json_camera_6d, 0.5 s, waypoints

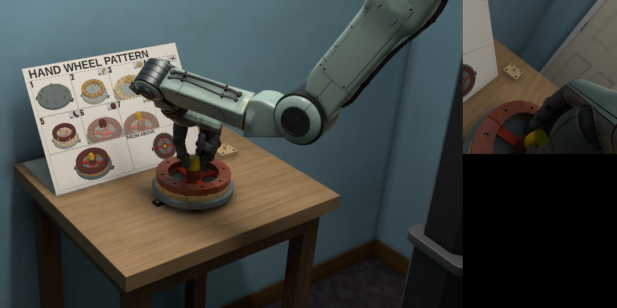R -87 12 1656, -6 89 46, 78 -24 57, 20, tips 19 35 148, 31 74 150, 8 74 150, -14 52 68. Base. Camera 854, 6 -89 -45
{"arm": {"position": [-0.087, 0.012, 1.656], "rotation": [-0.616, -0.395, 0.681, 0.785, -0.239, 0.572], "gripper": 0.020, "thumb": [0.019, 0.035, 0.148], "index": [0.031, 0.074, 0.150], "middle": [0.008, 0.074, 0.150], "ring": [-0.014, 0.052, 0.068]}, "base": [0.000, 0.000, 0.000]}

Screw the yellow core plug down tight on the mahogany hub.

{"arm": {"position": [-0.087, 0.012, 1.656], "rotation": [-0.796, -0.318, 0.515, 0.602, -0.326, 0.729], "gripper": 0.029, "thumb": [0.020, 0.030, 0.149], "index": [0.031, 0.080, 0.150], "middle": [0.008, 0.080, 0.150], "ring": [-0.014, 0.051, 0.070]}, "base": [0.000, 0.000, 0.000]}
